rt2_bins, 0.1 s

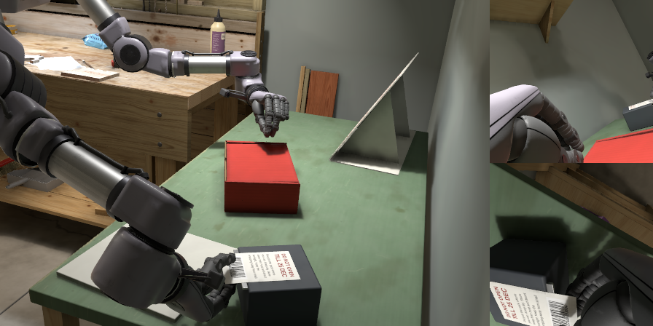R 485 -525 76, 55 83 -3, -2 -3 -100, 20, tips 15 30 124, 22 65 125, 5 64 125, -11 40 66, -27 37 60. L 598 -32 129, 4 -73 -68, -39 62 -68, 0, tips 15 -42 123, 21 -54 125, 5 -49 125, -11 -41 61, -27 -39 55. Base. Camera 442 -1133 515, 9 92 -39, 100 -7 5

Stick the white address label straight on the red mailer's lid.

0 128 128 128 128 128 128 214 128 130 128 128 125 128 128 125 128 128 128 128 128 128 128 128 128 128 128 128 128 255 128 128 128 128 128 128 128 128 128 128 128 128 128 128 128 128 128 128
